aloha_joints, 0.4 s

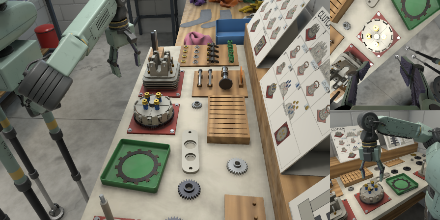R joints 51 120 -54 117 -47 103 123, 520 120 219, 1 0 -100, -68 -74 -1, 78. Torso joints 594. Base. Camera 832 -716 691, -18 77 -61, 98 16 -9
[0.889, 2.091, -0.949, 2.039, -0.819, 1.799, 2.153, 0.65, 0.594, 0.000, 0.000, 0.000]

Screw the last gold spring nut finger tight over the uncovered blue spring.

[0.891, 2.098, -0.937, 2.036, -0.802, 1.805, 2.158, 0.66, 0.594, 0.000, 0.000, 0.000]
